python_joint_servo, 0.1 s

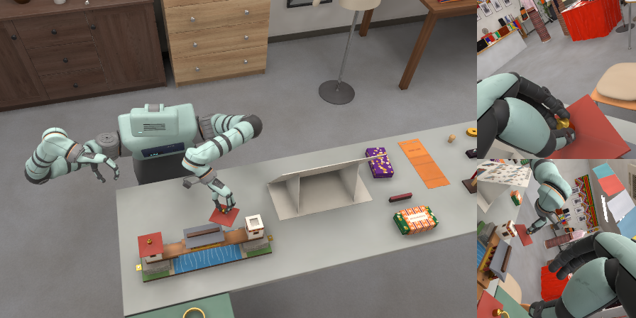R joints 123 84 -31 97 146 -92 8, 517 -184 373, 47 25 -85, 20 90 38, 38, tips 13 14 105, 18 64 105, 4 65 105. L joints 154 61 -95 92 -148 126 -107, 658 170 254, 38 -5 -92, -52 -84 -17, 8, tips 14 -30 103, 19 -51 105, 3 -50 104. Torso joints 42. Base. Camera 1390 35 1445, -61 16 -78, 25 97 0
right.servo_j([2.145, 1.468, -0.546, 1.692, 2.540, -1.612, 0.145])
right.gripper.move(0.038)
right.move_thumb(0.013, 0.014, 0.105)
right.move_index(0.018, 0.064, 0.105)
right.move_middle(0.004, 0.065, 0.105)
left.servo_j([2.687, 1.061, -1.656, 1.608, -2.585, 2.196, -1.866])
left.gripper.move(0.008)
left.move_thumb(0.014, -0.030, 0.103)
left.move_index(0.019, -0.051, 0.105)
left.move_middle(0.003, -0.050, 0.104)
torso.move(0.042)
base.move(0.000, 0.000, 0.000)

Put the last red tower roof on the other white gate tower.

right.gripper.move(0.037)
right.move_middle(0.004, 0.065, 0.106)
left.servo_j([2.711, 1.049, -1.736, 1.553, -2.624, 2.265, -1.832])
left.gripper.move(0.000)
left.move_thumb(0.015, -0.044, 0.098)
left.move_index(0.018, -0.043, 0.102)
left.move_middle(0.003, -0.043, 0.101)
